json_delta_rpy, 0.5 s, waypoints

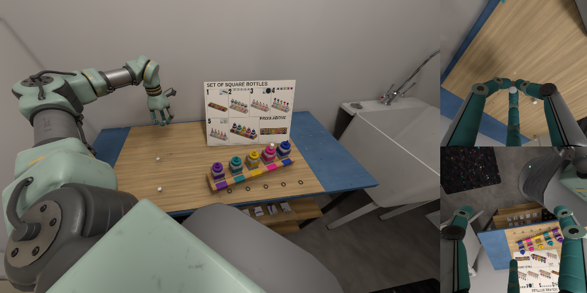R 269 -232 439, 0 0 -100, 0 100 0, 142, tips 0 -82 147, 71 41 147, -71 41 147. L 428 575 120, 0 1 -100, 42 -91 -1, 8, tips 0 11 145, 12 -7 146, -11 -6 145. Base. Head 32 47. Camera 91 44 559, 57 36 -73, 54 -84 0

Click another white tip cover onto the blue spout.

{"right": {"position": {"x": -0.1, "y": -0.2, "z": 0.0}, "rotation": {"roll": 0.1, "pitch": 0.0, "yaw": 0.0}, "index": {"index_x": -0.1, "index_y": 0.0, "index_z": 0.0}}, "left": {"position": {"x": 63.8, "y": -207.9, "z": 54.7}, "rotation": {"roll": -0.2, "pitch": 0.2, "yaw": 5.1}, "grip": 0.00, "thumb": {"thumb_x": 0.0, "thumb_y": -12.5, "thumb_z": -6.6}, "index": {"index_x": -18.0, "index_y": 10.9, "index_z": -12.0}, "middle": {"middle_x": 16.0, "middle_y": 8.0, "middle_z": -9.0}}, "base": {"forward": 0.1, "left": 0.1, "turn_left": 0.0}}
